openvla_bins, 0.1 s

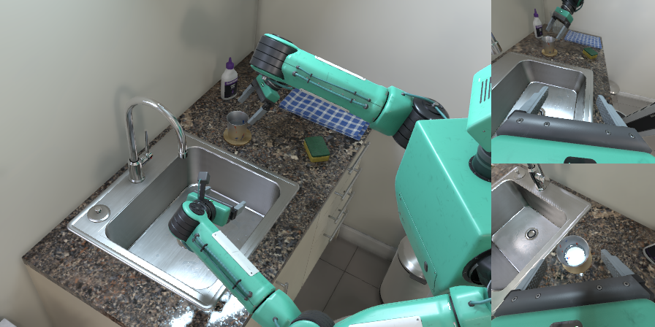R 4 -181 1711, -65 65 40, -29 -70 66, 108. L -57 93 1351, 36 -19 91, 89 35 -28, 96. Camera 1207, 5 -70 -71

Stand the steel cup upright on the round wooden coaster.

134 121 123 128 128 128 251 128 128 128 128 128 128 223
